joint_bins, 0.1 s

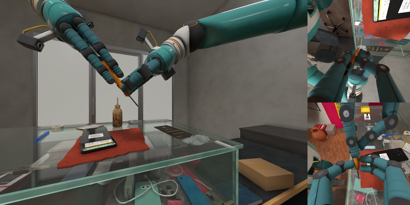R joints 113 76 -94 112 147 -43 37, 419 -55 137, 2 76 -65, 100 -1 3, 9, tips 0 -17 131, 12 9 131, -12 10 131. L joints 107 53 -71 92 -46 67 57, 427 -32 174, -14 -64 -76, 99 -10 -11, 0, tips 0 -2 140, 12 -18 157, -12 -11 156. Torso joints 483. Base. Head -22 0. Camera 191 -34 112, 92 -38 0, -38 -92 0

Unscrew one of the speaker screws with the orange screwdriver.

128 128 128 128 128 128 128 33 128 127 127 128 129 128 128 129 128 128 128 128 128 128 128 128 0 128 128 128 128 128 128 128 128 128 128 128 128 128 128 128
